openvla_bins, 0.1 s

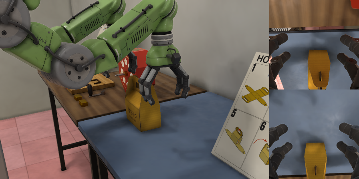R 87 17 894, 8 95 30, -93 18 -33, 85, tips 18 -52 147, 18 49 146, -18 49 146, -18 -49 146. L -60 -70 1202, 8 95 29, 93 -18 33, 87, tips 18 51 147, 18 -52 147, -18 -52 146, -18 52 146. Base. Camera 439, -8 -95 -29

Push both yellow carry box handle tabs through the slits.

128 128 127 128 128 128 241 128 122 128 128 133 128 128 132 128 128 124 128 128 128 128 128 128 128 239 128 134 128 128 124 127 128 124 127 128 132 127 128 128 128
